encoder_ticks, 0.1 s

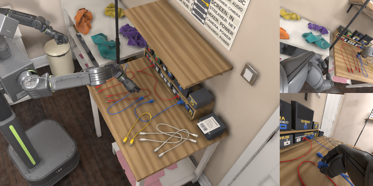R joints 100 36 -138 81 55 -81 167, 609 -403 64, 45 -27 -85, -17 -96 21, 9, tips 13 26 104, 20 47 106, 5 48 105, -8 35 50, -18 34 45. L joints 89 75 -98 129 95 -32 79, 429 125 188, -21 -86 -47, -92 1 40, 10, tips 15 -23 91, 15 -56 92, 6 -36 62, -8 -34 55, -18 -32 50. Torso joints 664. Base. Camera -162 -1165 1395, 45 43 -78, 73 -68 4
3186,2454,475,2974,2671,1127,3951,9,13,26,104,20,47,106,5,48,105,-8,35,50,-18,34,45,3066,2901,928,3510,3128,1685,2949,10,15,-23,91,15,-56,92,6,-36,62,-8,-34,55,-18,-32,50,664,0,0,2048

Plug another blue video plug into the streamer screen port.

3215,2454,462,2988,2688,1123,3943,0,14,33,103,19,44,105,5,45,104,-8,35,50,-18,34,45,3066,2901,928,3510,3129,1685,2949,10,15,-23,91,15,-56,92,6,-36,62,-8,-34,55,-18,-32,50,664,0,0,2048
